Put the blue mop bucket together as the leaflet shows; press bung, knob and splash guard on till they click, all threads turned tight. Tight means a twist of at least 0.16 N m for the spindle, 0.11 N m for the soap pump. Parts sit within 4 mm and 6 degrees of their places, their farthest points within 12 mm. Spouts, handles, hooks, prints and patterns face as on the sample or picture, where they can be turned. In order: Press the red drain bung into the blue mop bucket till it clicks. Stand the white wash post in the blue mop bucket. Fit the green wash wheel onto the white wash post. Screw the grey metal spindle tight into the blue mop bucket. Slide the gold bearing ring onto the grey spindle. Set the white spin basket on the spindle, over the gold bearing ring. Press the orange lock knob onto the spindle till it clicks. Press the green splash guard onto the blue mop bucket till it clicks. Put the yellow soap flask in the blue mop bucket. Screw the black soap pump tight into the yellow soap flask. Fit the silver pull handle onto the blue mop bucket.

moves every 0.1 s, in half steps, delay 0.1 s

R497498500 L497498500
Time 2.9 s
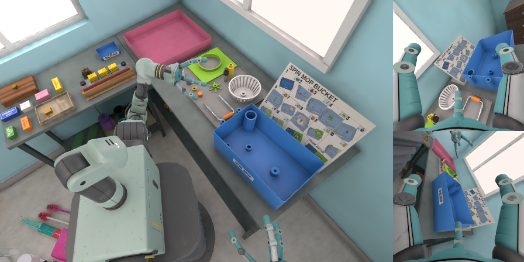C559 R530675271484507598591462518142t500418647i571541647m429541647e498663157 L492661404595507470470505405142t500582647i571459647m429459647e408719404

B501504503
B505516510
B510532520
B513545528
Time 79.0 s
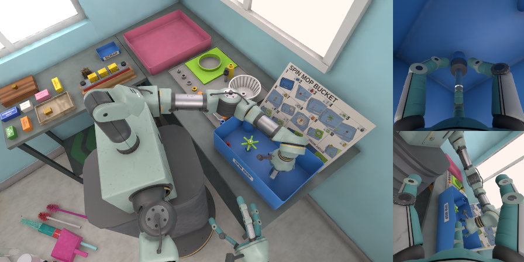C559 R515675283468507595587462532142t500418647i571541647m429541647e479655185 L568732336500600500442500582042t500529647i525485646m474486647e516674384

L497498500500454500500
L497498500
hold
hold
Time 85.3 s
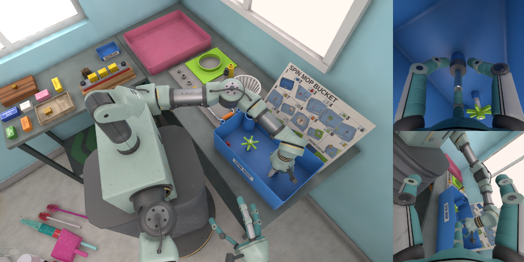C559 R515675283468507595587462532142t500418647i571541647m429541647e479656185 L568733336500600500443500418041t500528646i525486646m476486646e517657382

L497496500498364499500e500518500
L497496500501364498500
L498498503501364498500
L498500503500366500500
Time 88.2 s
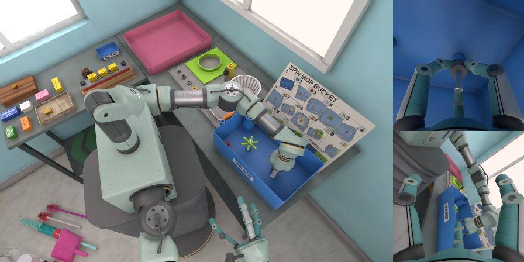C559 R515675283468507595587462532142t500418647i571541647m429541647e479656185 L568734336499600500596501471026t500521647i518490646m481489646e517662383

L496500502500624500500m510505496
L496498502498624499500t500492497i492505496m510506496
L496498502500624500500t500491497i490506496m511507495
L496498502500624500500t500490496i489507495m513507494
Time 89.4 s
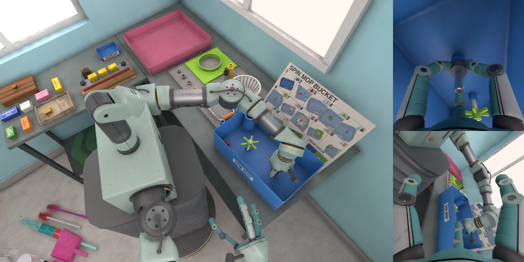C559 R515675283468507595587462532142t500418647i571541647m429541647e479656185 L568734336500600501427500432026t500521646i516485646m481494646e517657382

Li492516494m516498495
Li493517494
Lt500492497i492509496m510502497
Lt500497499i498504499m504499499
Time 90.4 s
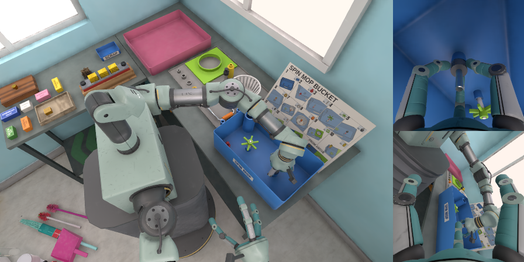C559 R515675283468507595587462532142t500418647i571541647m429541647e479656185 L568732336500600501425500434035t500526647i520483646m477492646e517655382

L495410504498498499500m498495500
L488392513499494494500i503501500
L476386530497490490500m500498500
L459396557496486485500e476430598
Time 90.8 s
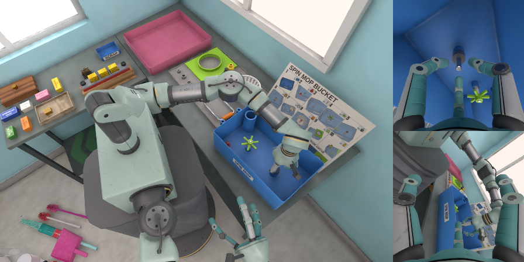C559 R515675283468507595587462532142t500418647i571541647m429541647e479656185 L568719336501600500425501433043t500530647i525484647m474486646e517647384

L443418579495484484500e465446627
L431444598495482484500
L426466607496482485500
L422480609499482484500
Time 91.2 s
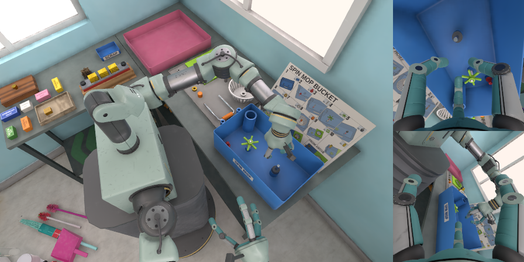C559 R515675283468507595587462532142t500418647i571541647m429541647e479655185 L559703350512599498433506426044t500530647i525484647m474485646e508635411

L420488607499484484500
L419494609499484487500
L420496610501484488500
L420496610501482491500
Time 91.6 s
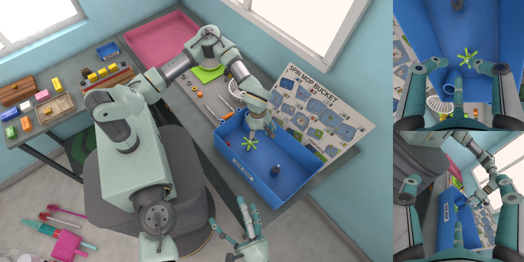C559 R515675283468507595587462532142t500418647i571541647m429541647e479655185 L546701369521598499442512419044t500530647i526484647m474485646e495633432

L422496611501482491500
L422496611503482492500
L423496610505482494500
L422494609507482497500
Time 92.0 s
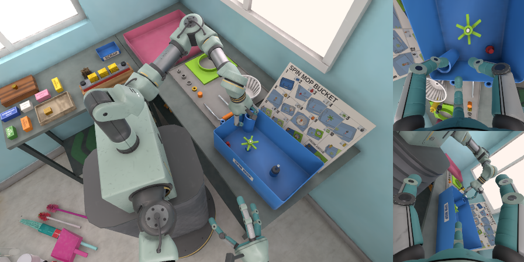C559 R515675283468507595587462532142t500418647i571541647m429541647e479655185 L533701388527596503452516414044t500530647i526484647m474485646e479633448

L422496609506482499500
L423496610506482502500
L423496610505482504500
L423494610505482506500
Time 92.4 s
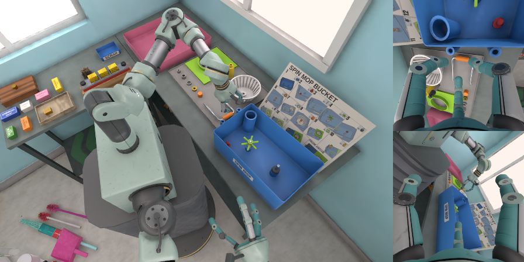C559 R515675283468507595587462532142t500418647i571541647m429541647e479655185 L520700407527596509461519410044t500530647i526484647m474485646e460634460

L423496610505482506500
L423496610504482508500
L426496609503482510500
L426496609499482512500
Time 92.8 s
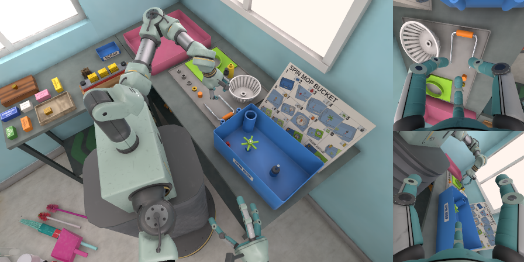C559 R515675283468507595587462532142t500418647i571541647m429541647e479655185 L508700424523596513469520407044t500530647i526484647m474485646e444636465

L426496609498482513500
L425500611495482514500
L424508608495482514500
L427526605492484511500
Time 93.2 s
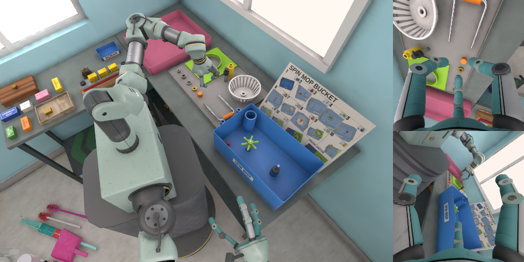C559 R515675283468507595587462532142t500418647i571541647m429541647e479655185 L495700444515598514478517404044t500530647i526484647m474485646e424643468

L431546598491484513500
L442572587489482512500
L454592570487482511500
L468604548486484509500
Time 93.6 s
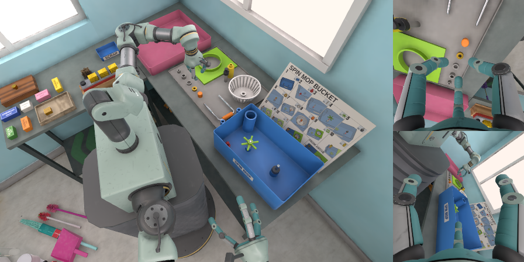C559 R514675283468507595587462532142t500418647i571541647m429541647e479655185 L483707461506599508487509401044t500530647i526484647m474485646e411652468

L478606531487486508500
L488590513491488506500
L494568505495492504500
L497538500
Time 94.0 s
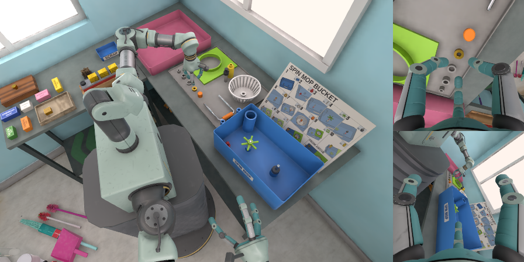C559 R515675284468507595587462532142t500418647i571541647m429541647e479655185 L479725468500600501496501400044t500530647i526484647m474485646e409656468

L498516499
hold
hold
hold
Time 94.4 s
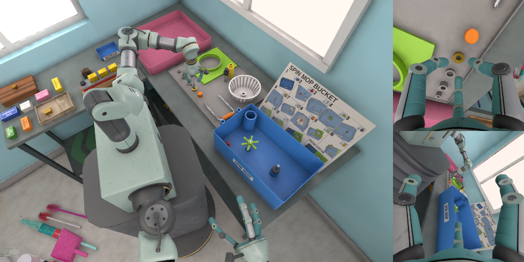C559 R515675283468507595587462532142t500418647i571541647m429541647e479655185 L479730468500600500497500400044t500530647i526484647m474485646e410656468

hold
hold
L500496497
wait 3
L498516499t500499500i499501500
L497536500i500501500m501500500
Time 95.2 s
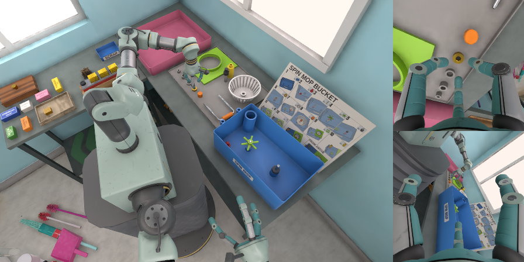C559 R515675283468507595587462532142t500418647i571541647m429541647e479655185 L479730467500600500497500400044t500530647i526484647m474485646e410656468

L497550500
L497552500
L498544499
L498534499
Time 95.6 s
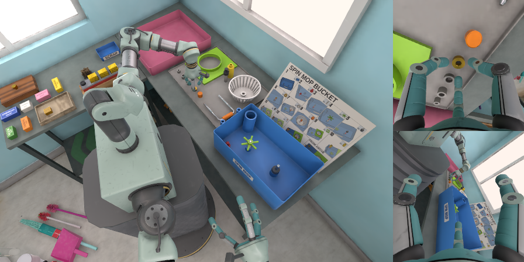C559 R515675284468507595587462532142t500418647i571541647m429541647e479655185 L479739468499600500497500400042t500529647i525485647m475485646e413657468

L498520499
hold
hold
hold
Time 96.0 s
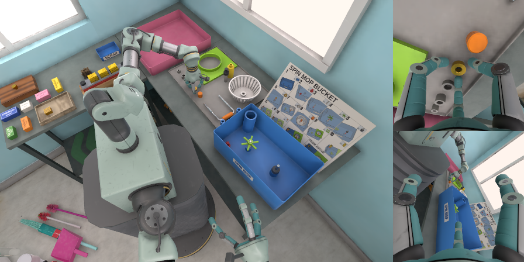C559 R515675283468507595587462532142t500418647i571541647m429541647e479655185 L479742468500600500497500400042t500529647i525485646m475485646e413657468

Lt500495500i496502500m504503500
L497500500
Lt500495500i496502500
Lt500495500i496502500m504502500
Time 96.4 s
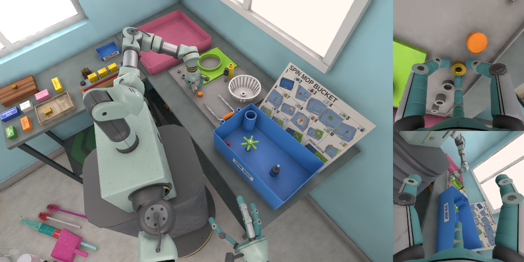C559 R515675283468507595587462532142t500418647i571541647m429541647e479655185 L479742468500600500497500400035t500525647i523487646m478487646e413657468

L498500499t500495500i496502500m504502500
Lt500495500i496502500m504502500
Lt500499500i496502500m499500500
L497498500t500499499i499501499m501501499
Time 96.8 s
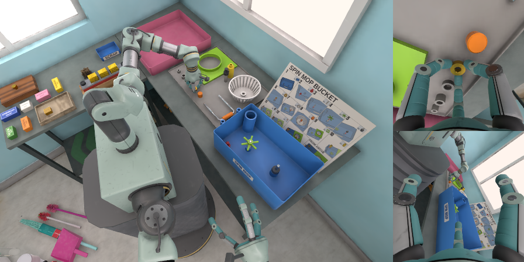C559 R514675283468507595587462532142t500418647i571541647m429541647e479655185 L479742467500600500497500400027t500520647i519489647m481488647e414657468

L497480500501500498500t500496498i495503498m506504498
L498456499t500492497i492505496m511506496
L504422491505500496500t500491496i490506495m512507495
L511398481508500496500
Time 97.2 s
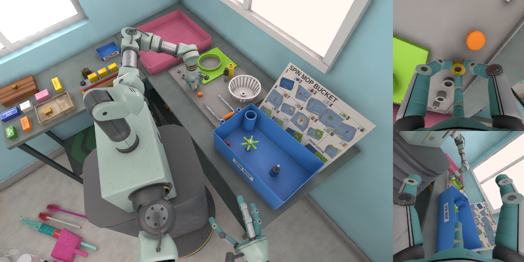C559 R515675284468507595587462532142t500418647i571541647m429541647e479655185 L479739468500600500497500400025t500519646i518489646m482489646e412657468

L522390459510500493500m510506495
L537394443510500493500t500492497
L549410422509500491500
L559428412509500491500
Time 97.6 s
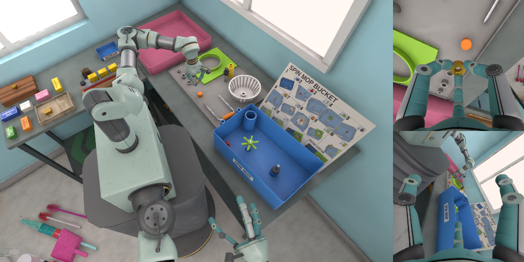C559 R514675283468507595587462532142t500418647i571541647m429541647e479655185 L485719459505600507497507400024t500519646i518489646m482490646e413654468

L564446401507500490500
L568460396504500491500
L567468393503500490500
L568474392500500490500
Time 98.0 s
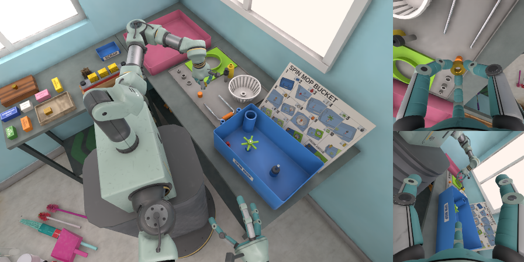C559 R515675283468507595587462532142t500418647i571541647m429541647e479655185 L495712444510599510498511401024t500519646i518489646m482490646e424649469

L570476393498500489500
L570476393495500489500
L569476394495502489500
L569476394494502491500
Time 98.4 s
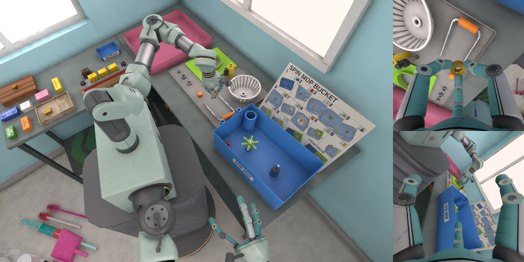C559 R515675283468507595587462532142t500418647i571541647m429541647e479655185 L509707423517598509499510400024t500519646i518489646m482490646e448643465

L569476394495502494500
L570476393494500495500
L570476393492500497500
L569476394491500499500
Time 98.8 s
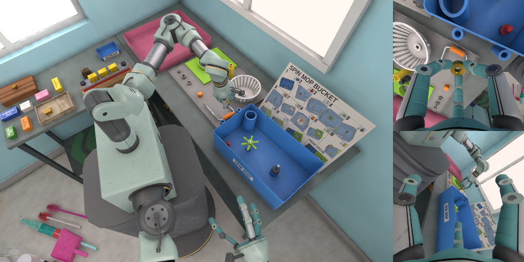C559 R515675283468507595587462532142t500418647i571541647m429541647e479655185 L522704404520598506498507400024t500519646i518489646m482490646e468640457

L571476396493500500500
L571476396492502501500
L571476396493502503500
L571476396492502504500
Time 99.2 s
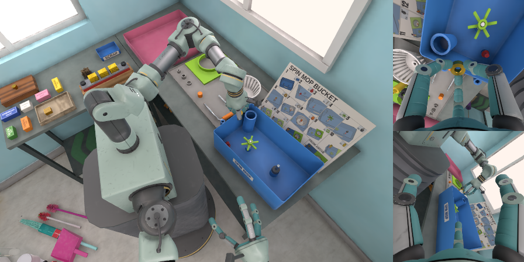C559 R515675283468507595587462532142t500418647i571541647m429541647e479655185 L535700386518598502498502400024t500519646i518489646m482490646e486638444

L571474396494500505500
L571476396495500506500
L571476396497500508500
L571476396499500509500
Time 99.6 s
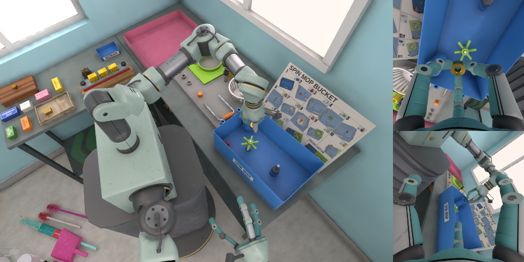C559 R515675283468507595587462532142t500418647i571541647m429541647e479655185 L547696367514599499498499400024t500519646i518489646m482490646e500636427

L570478393499500509500
L570486393500500510500
L571502396500500510500
L567518400500500510500
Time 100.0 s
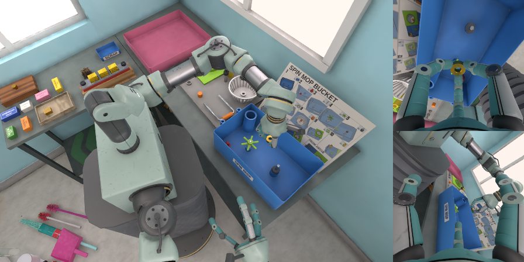C559 R515675283468507595587462532142t500418647i571541647m429541647e479655185 L560694348507600499498499400024t500519646i518489646m482490646e511634404

L556546419502500511500
L542566439500500510500
L523572468503500507500
L508560486500500503500
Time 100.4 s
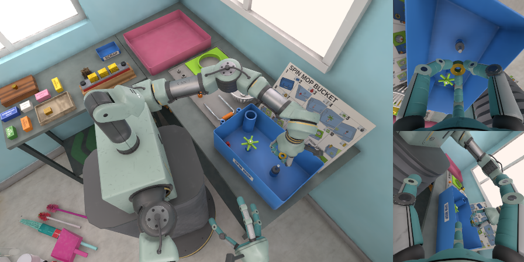C559 R515675283468507595587462532142t500418647i571541647m429541647e479655185 L568704336500600500498500400024t500519646i518489646m482490646e516642384

L500536500i491507496m511505495
L496514502
hold
hold
